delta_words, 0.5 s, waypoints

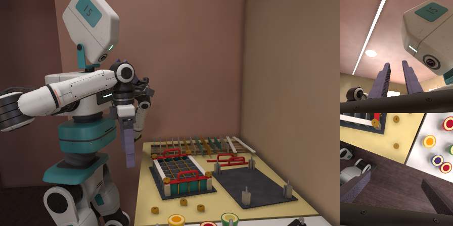R -141 299 771, 1 100 0, 28 0 -96, 128. L -203 17 1104, -28 -74 -61, -83 -14 54, 30. Base. Camera 1347, -1 21 98, 100 3 0

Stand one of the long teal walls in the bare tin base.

R right 2 away 1 tipaway 0 L right 3 down 1 away 1 tipaway 0 B563507631
